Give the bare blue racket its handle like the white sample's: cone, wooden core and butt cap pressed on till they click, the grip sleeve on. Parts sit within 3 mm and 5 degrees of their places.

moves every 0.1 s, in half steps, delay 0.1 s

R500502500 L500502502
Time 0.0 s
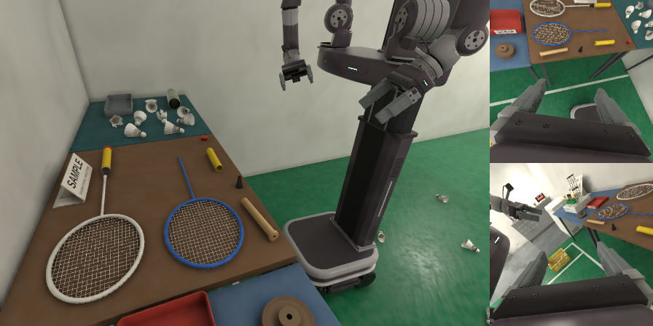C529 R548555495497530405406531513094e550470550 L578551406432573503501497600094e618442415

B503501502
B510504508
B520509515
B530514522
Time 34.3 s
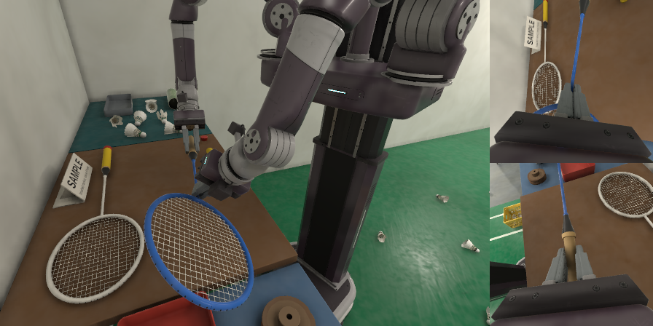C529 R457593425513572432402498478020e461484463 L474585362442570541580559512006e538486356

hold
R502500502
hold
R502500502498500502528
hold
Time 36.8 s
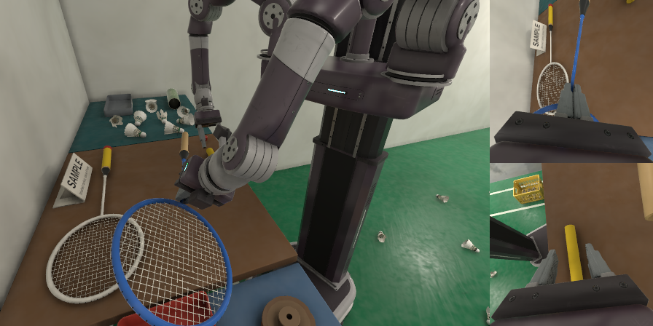C529 R469607462521578441406500465054e466494491 L467583356443568547580559511006e534490351

hold
hold
R505510491
R508522483
R512538470502500500500
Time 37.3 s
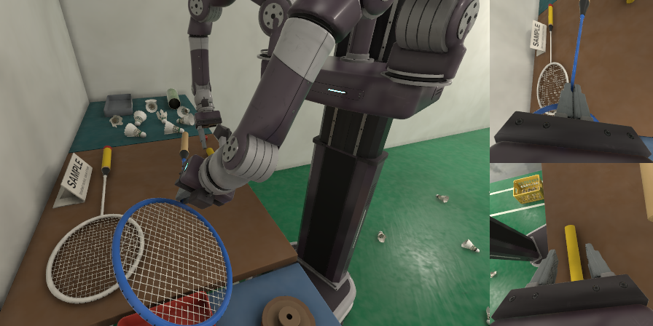C529 R470609461522578441406500465054e466496490 L467583356443568547580559511006e534490351

R515548464
R515544464
R512534472
R510524483502502502500
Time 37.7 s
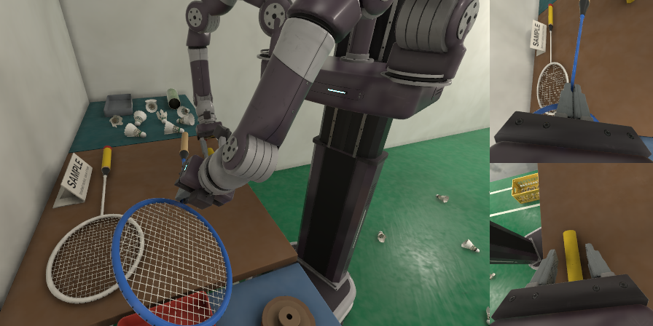C529 R472617453522578442406501465054e464504485 L467583356443568547580559512006e534489351

R507516489
R505510493
hold
R502502498
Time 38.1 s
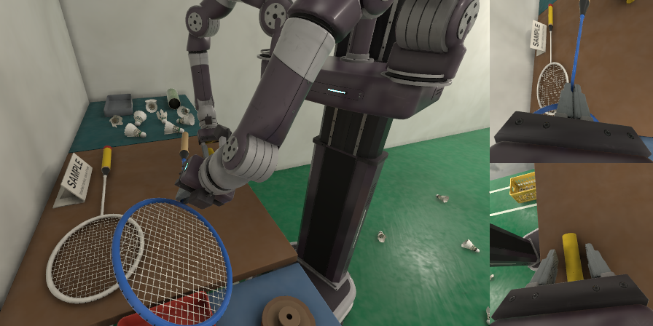C529 R473620452521579442406500466054e464506483 L467583356443568547580559511006e534489351

hold
R502502500
hold
R502502500500500500484
R502506498
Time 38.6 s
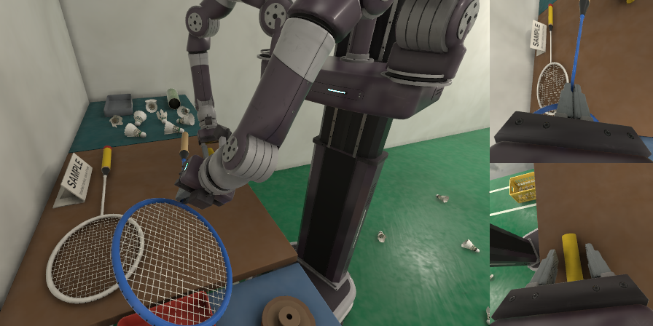C529 R473620452521579442406500466049e464506483 L467583356443568547580559512006e534489351

R502510498
R502508498
R502504498500500500462
hold
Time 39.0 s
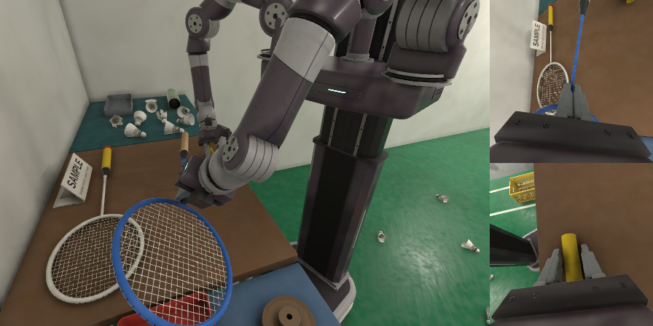C529 R473620451521579442406500466027e464507483 L467583356443567547580559512006e534490351

hold
hold
R504502499 L504500499
R504492499
R504476499500500502500
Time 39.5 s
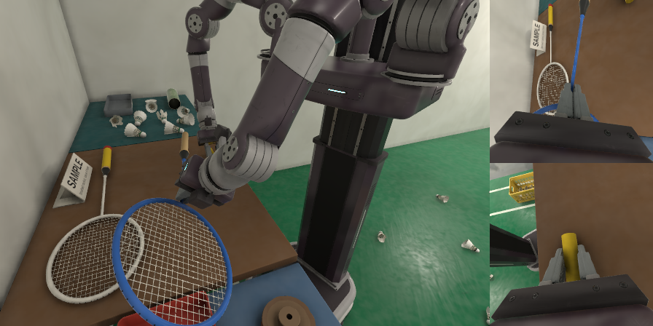C529 R473620451521579442406500466027e464506483 L467583356443568547580559512006e534489351

R499452508497502506500
R494438517493504511500
R482448529491508519500
R471462538487512526500
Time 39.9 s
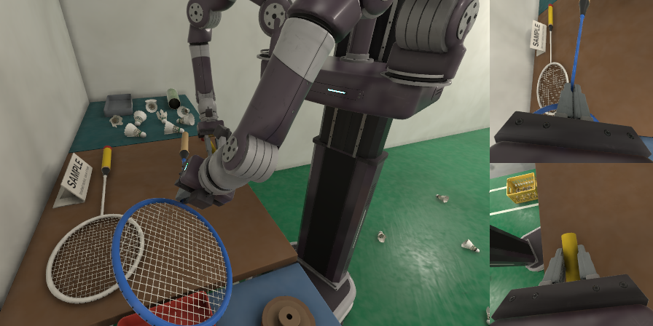C529 R471610454515579440405493468027e468495487 L467583356443567547580559512006e534489351

R461458542486514528500
R457448540488514528500
R462450533491512523500
R473460524492508517500
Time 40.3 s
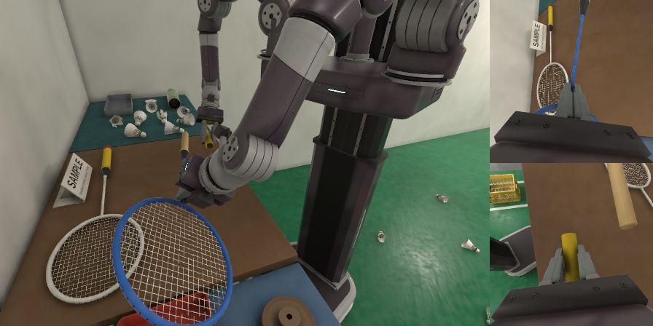C529 R464601461496575434406474478027e474491494 L467583356443568547580559511006e534489351

R484474514495506511500
R493488507
R498496502498502502500
hold
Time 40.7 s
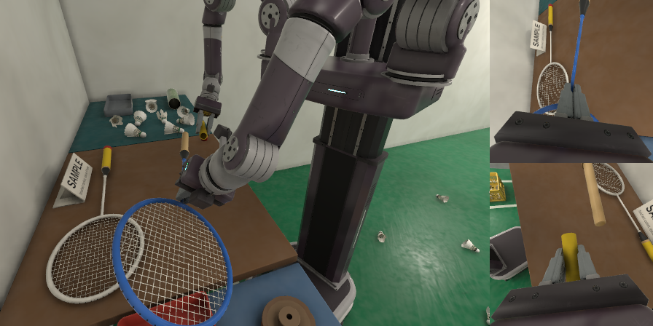C529 R460595465486572432408466483027e477487497 L467583356443568547580559512006e534489351

hold
hold
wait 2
R492500499
R478496501
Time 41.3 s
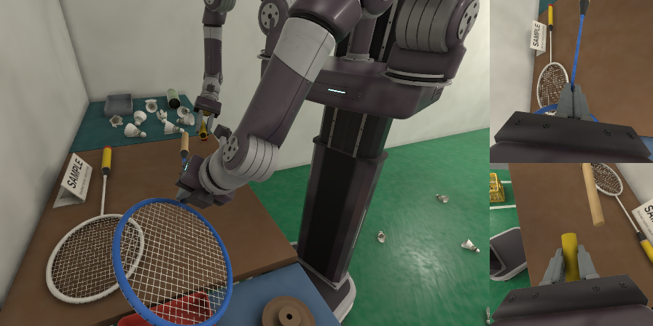C529 R459595465486571431408465483027e477487497 L467583356443568547580559511006e534489351

R458492502498500500500
R444488502
R443488498498500500500
R453490492498500500500
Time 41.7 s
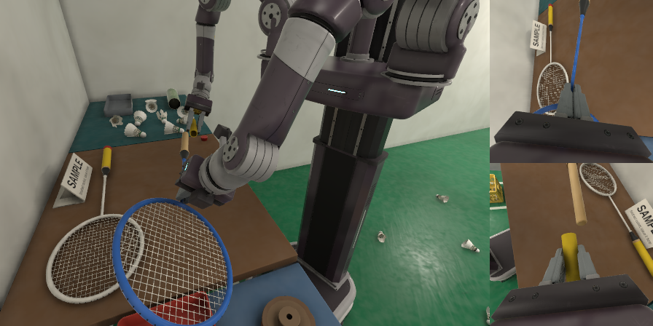C529 R450593465486571430408466483027e473487494 L467583356443568547580559511006e534489351

R474494489
R495496491
hold
R504500497
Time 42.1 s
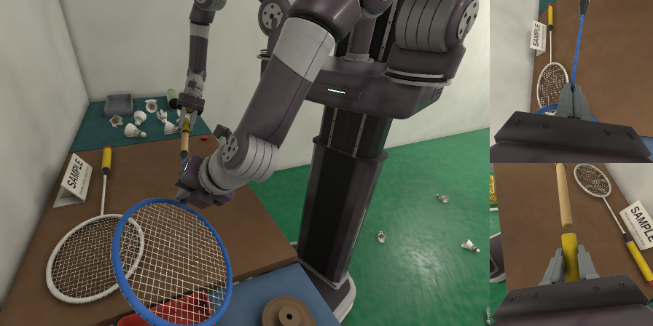C529 R444592463486570430408466484027e470486492 L467583356443568547580559511006e534489351

R502502500498500500500
R502502500
hold
hold
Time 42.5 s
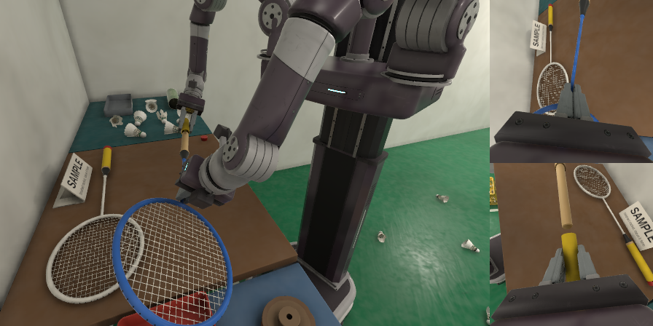C529 R444592463486570429408465484027e470487492 L467583356443568547580559512006e534489351

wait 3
R505500489502502500500
R508498481
R509498477
R508498481
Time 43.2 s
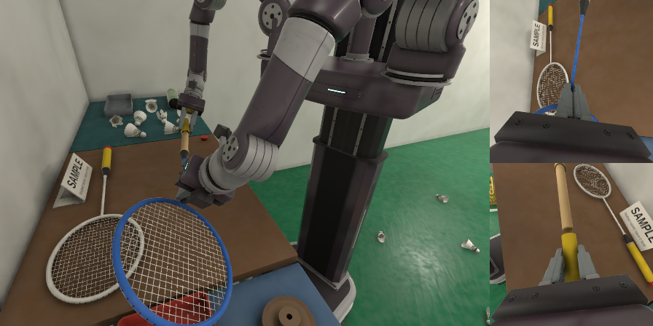C529 R445591461486570430407466484027e470485490 L467583356443568547580559511006e534489351

R506500483
R504500487
R503500492
hold
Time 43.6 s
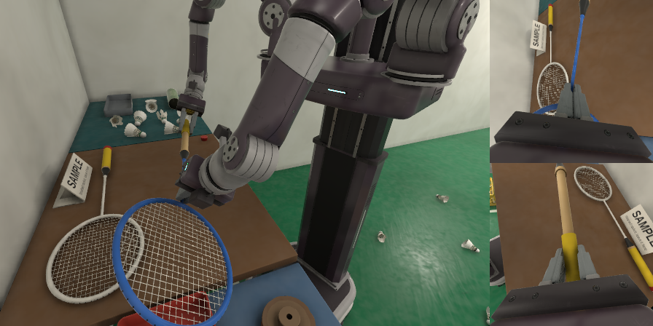C529 R446591458486570430407466484027e470485488 L467583356443568547580559512006e534489351

hold
hold
R506500485
R509498464
R515498444
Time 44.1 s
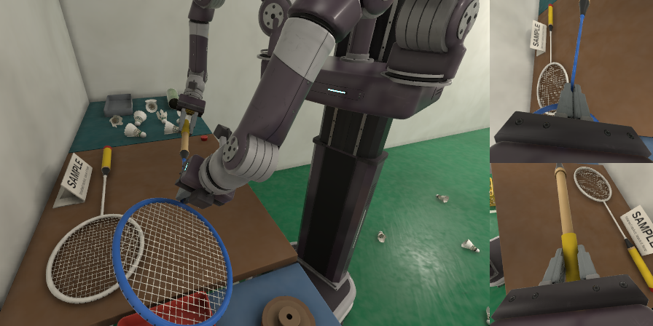C529 R446591456486570430407466485027e470484487 L467583356443568547580559512006e534489351

R517496431
R516496425
R518496423
R518496423
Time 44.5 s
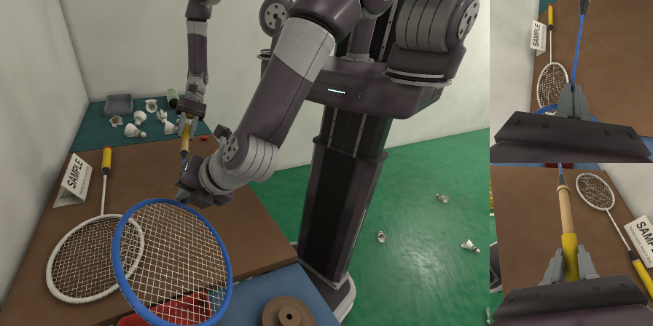C529 R449590440486570430407466484027e469482475 L467583356443568547580559512006e534489351

R516494425
R515494429 L502500500502500502500
R516496435
R512498454
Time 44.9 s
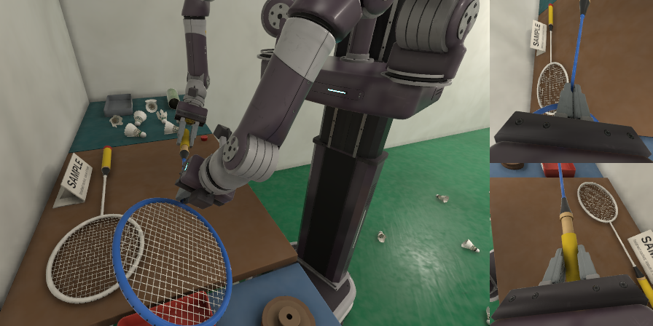C529 R451589427486571431407466485027e469481465 L467583356443567547580559512006e534489351

R508500473500500500500
R504500487
R504500497
hold
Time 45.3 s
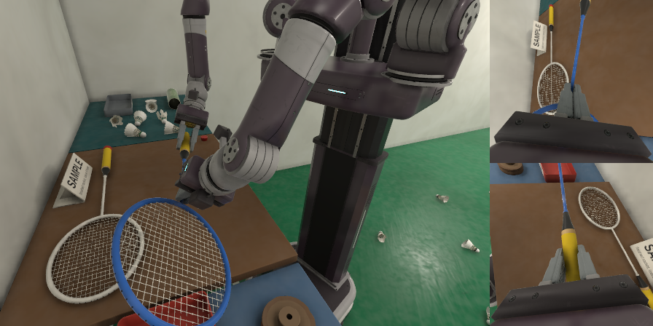C529 R452589420485571431407466485027e470480459 L467583355443567547579559512006e534490350

hold
L502502502
R502502500500500500528
R502502502
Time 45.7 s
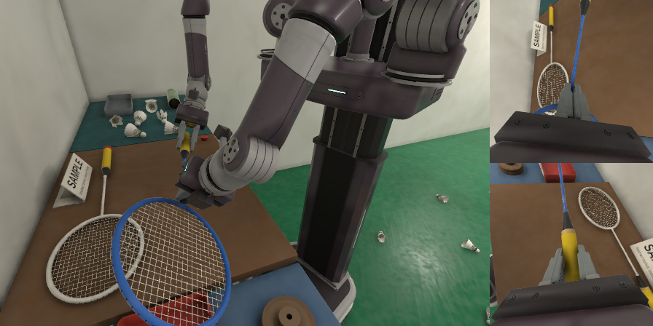C529 R452589420485571431407466485027e470480459 L467583355443567547579559512006e534490350

hold
hold
R502498502
R505490509
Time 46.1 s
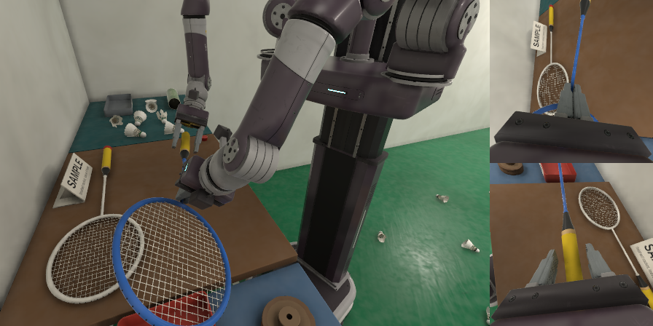C529 R452589420485571431407466485055e470480459 L467583356443567547580559512006e534490351

R507478523
R510462547498502500500 L506502501500498500500
R515452567498508498500 L510502503500496498500
R514468573495520495500 L515502504501494496500
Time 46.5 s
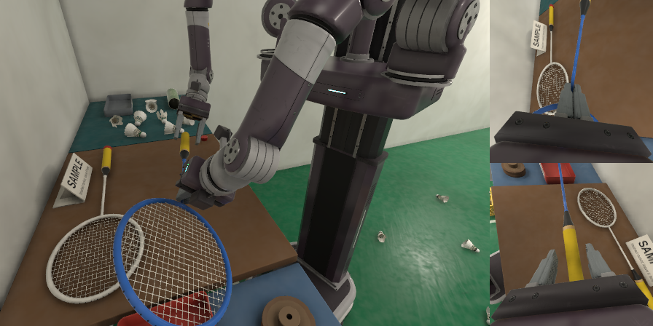C529 R454581429483570431407466488055e473473467 L467584356443567547580559513006e535489351

R511494567495530493504 L521502505501494496500
R506510562495534491500 L525504505503492494500
R506512560495534491500 L531504506505488491500
R506514560495536491500 L535504507505486491500
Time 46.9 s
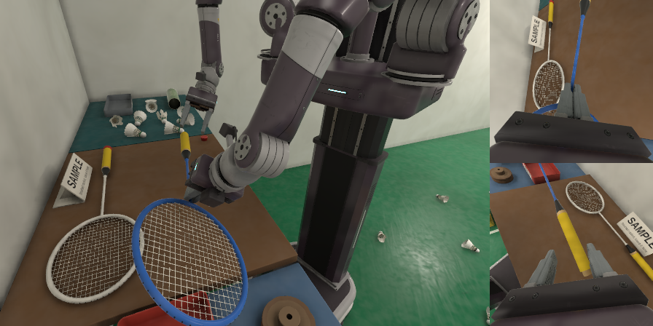C529 R455581443472568433405471511059e478473479 L472584357443569544581555520006e537487352

R508514559495536491500 L540506509505486489500
R508514559494536489500 L542506511507486489500
R508514561496538488500 L544506510507486489500
R509518563497538490503 L546506514509488489500
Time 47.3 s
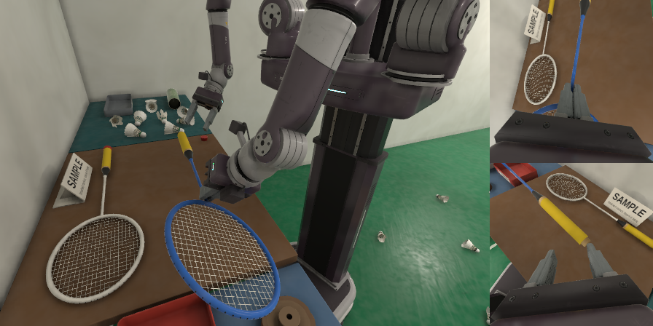C529 R457583456460568439409480537059e483476489 L480585359443572540582548531006e540483354

R507520566497536490500 L551506515509490489500
R507522568497536490497 L553504517511490488500
R507522570497538490500 L553504519513492490500
R507526570497538490500 L555504521513494492500
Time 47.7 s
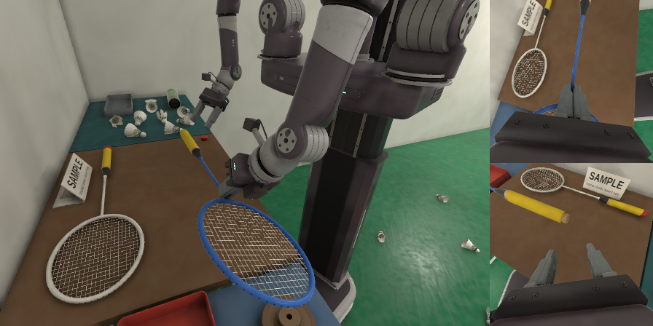C529 R458587468451569447419486557058e487478496 L489585362446573541583539540006e543480354

R508528572499536490500 L553504519513494492500
R508532576498536488500 L551504519513496492500
R506536578498538488500 L547504518513498492500
R507540580500538488500 L538504515511498494500
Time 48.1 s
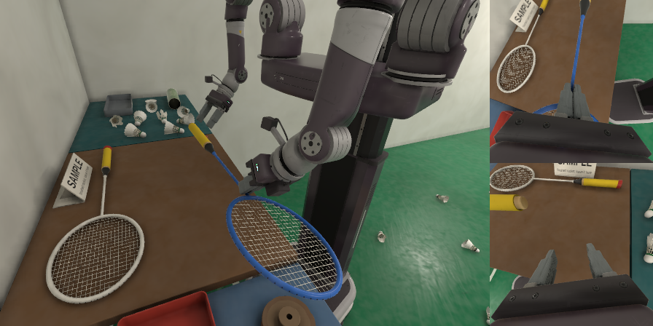C529 R459592484444572459436493577058e493482504 L500585367448572546583531546006e546479353

R509542582500538488500 L530504512510498497500
R509546582500538488500 L523508509508498497500
R509542582501536490500 L515502504
R508538572501532490500 L510502503502500498500
